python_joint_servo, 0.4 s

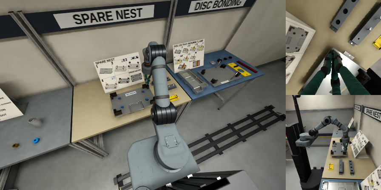R joints 7 2 46 79 -17 64 160, 654 -86 107, 0 0 -100, -11 -99 0, 8. Torso joints 817. Base. Head -17 52. Camera 12 147 785, 59 -18 -78, -29 -96 0
arm.servo_j([0.115, 0.040, 0.805, 1.381, -0.300, 1.115, 2.798])
arm.gripper.move(0.008)
torso.move(0.817)
base.move(0.000, 0.000, 0.000)
head.move(-0.291, 0.901)

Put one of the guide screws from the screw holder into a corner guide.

arm.servo_j([0.158, -0.017, 0.810, 1.381, -0.298, 1.111, 2.435])
arm.gripper.move(0.019)
